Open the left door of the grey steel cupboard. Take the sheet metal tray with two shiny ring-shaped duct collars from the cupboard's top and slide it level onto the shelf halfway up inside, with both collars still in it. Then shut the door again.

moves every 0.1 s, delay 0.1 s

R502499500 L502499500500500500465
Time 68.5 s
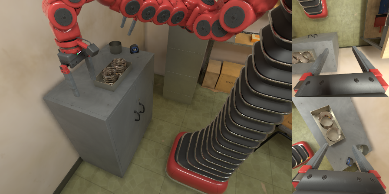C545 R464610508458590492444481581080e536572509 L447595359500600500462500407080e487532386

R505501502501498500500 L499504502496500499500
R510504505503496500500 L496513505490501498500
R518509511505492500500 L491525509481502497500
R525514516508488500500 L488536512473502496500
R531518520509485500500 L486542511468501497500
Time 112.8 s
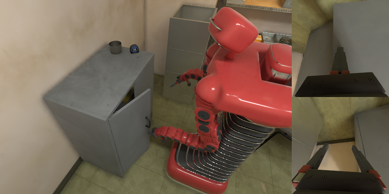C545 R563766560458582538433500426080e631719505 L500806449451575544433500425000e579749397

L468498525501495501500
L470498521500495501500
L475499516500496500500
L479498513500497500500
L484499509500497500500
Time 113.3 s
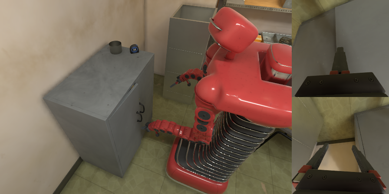C545 R563766560458582538433500426080e631719505 L487806460446574540440500420000e568748411

L486499507
L487498506501498501500
L488498505
L490499505501498500500
L491499505
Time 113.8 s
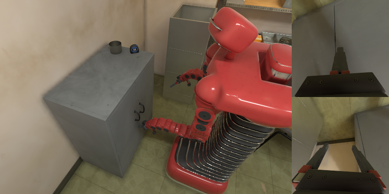C545 R563766560457582538433500426080e631719505 L480805463444573539443500418000e563748415

L499496501
L511491496500499500540
L526485490500500500540
L539481485500500500540
L540479482500500501540
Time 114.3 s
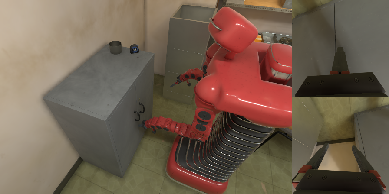C545 R563766560457582538433500426080e631719505 L482803463444573538444500417000e565747416

L534482484500500501540
L523489489500500500540
L511493494500499500540
L505498498500500500540
L501499499500500500535
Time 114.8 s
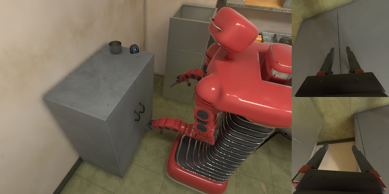C545 R563766560457582538433500426080e631719505 L495797458444573538444500417045e579744412

hold
hold
hold
hold
hold
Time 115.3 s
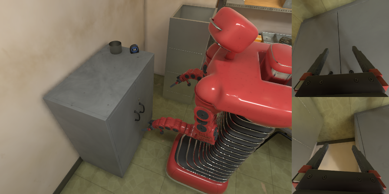C545 R563766560457582538433500426080e631719505 L495797458444573538444500417080e579744412

hold
hold
hold
hold
hold
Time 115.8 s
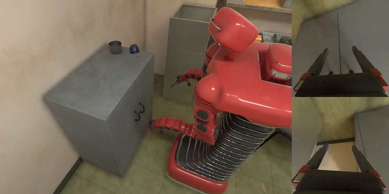C545 R563766560457582538433500426080e631719505 L495797458444573538444500417080e579744412

done
